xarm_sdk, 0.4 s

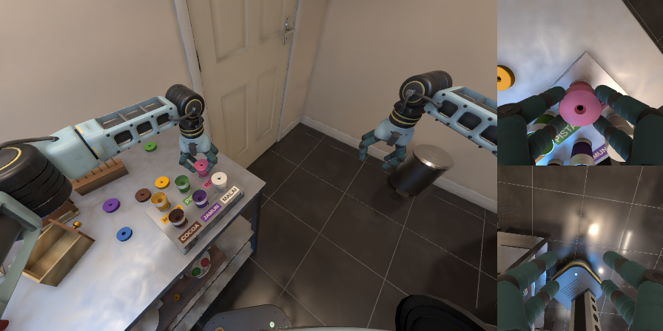R 479 -450 975, 0 -1 -100, -64 -77 1, 48, tips 19 -32 131, 19 32 132, -19 32 131, -19 -32 131. L 552 80 943, 1 2 -100, -8 -100 -2, 30, tips 21 23 129, 19 -23 129, -19 -22 130, -19 22 130. Base. Head -8 50. Camera 130 -13 1420, 64 -9 -77, -14 -99 0
right.set_servo_cartesian([478.9, -450.4, 975.3, 179.7, -0.4, -39.5])
right.set_gripper_position(368)
right.move_thumb(18.7, -32.2, 131.1)
right.move_index(18.6, 32.4, 131.5)
right.move_middle(-18.6, 32.0, 131.5)
right.move_ring(-18.6, -32.5, 131.3)
left.set_servo_cartesian([551.6, 79.9, 942.7, -179.0, -0.3, -4.5])
left.set_gripper_position(228)
left.move_thumb(20.5, 22.9, 129.2)
left.move_index(18.6, -23.2, 129.5)
left.move_middle(-18.6, -22.5, 130.3)
left.move_ring(-18.6, 22.5, 129.6)
base.move(0.0, 0.0, 0.0)
head.move(-8.0, 49.9)

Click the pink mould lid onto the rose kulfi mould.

right.set_servo_cartesian([479.0, -450.4, 975.4, 179.7, -0.4, -39.5])
right.move_thumb(19.0, -32.0, 130.9)
right.move_index(18.6, 32.3, 131.6)
right.move_middle(-18.6, 31.9, 131.5)
right.move_ring(-18.6, -32.4, 131.3)
left.set_servo_cartesian([552.1, 90.0, 971.7, -179.1, -0.1, -7.1])
left.set_gripper_position(377)
left.move_thumb(18.9, 32.7, 130.4)
left.move_index(18.6, -32.5, 130.7)
left.move_middle(-18.6, -33.4, 130.3)
left.move_ring(-18.6, 33.7, 130.6)
base.move(-0.1, 0.0, 0.0)
